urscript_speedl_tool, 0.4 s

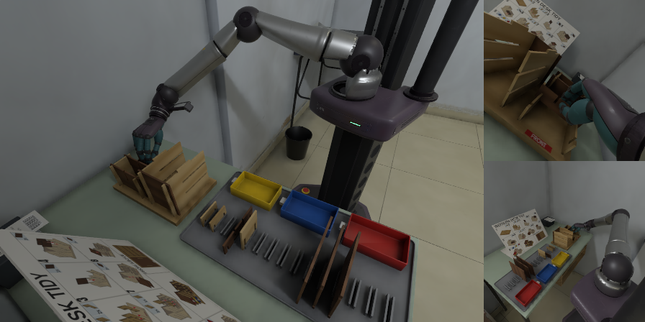R -319 492 592, -10 90 -43, -31 -44 -85, 0, tips 19 50 119, 21 65 127, 4 61 126, -10 40 66, -22 39 60. Base. Camera 558, -3 66 75, 100 5 0

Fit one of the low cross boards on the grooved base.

speedl(in_tool([0.004, -0.007, 0.000, 0.00, -0.01, -0.01]), a=5)
rq_move(255)
set_thumb([0.000, 0.000, 0.000])
set_index([0.000, 0.000, 0.000])
set_middle([0.000, 0.000, 0.000])
set_ring([0.000, 0.000, 0.000])
set_little([0.000, 0.000, 0.000])
set_base([0.000, 0.000, 0.000])
